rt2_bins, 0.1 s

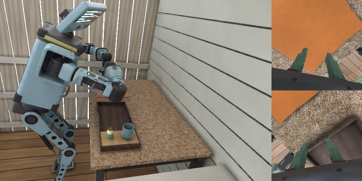R 369 -47 100, 0 -1 -100, 87 -49 1, 46. L 390 208 101, 0 0 -100, -91 -41 0, 46. Base. Camera 117 -1199 699, 34 84 -43, 94 -32 13

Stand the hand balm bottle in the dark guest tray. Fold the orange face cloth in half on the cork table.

0 122 142 125 127 128 141 148 122 143 125 127 128 114 149 128 128 128
